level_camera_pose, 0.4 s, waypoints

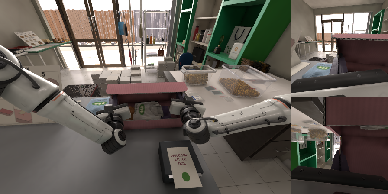R 171 299 456, 4 10 99, -99 -12 6, 2. L -162 305 437, -24 -1 97, 96 -17 24, 2. Base. Head -6 36. Camera 1248, 0 59 81, 100 0 0
R543575364504510599401488506002 L460576359476499597596483524002 B500500500 E500500

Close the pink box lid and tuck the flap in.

R542575364504508600401488505004 L459577359475496597595482524003
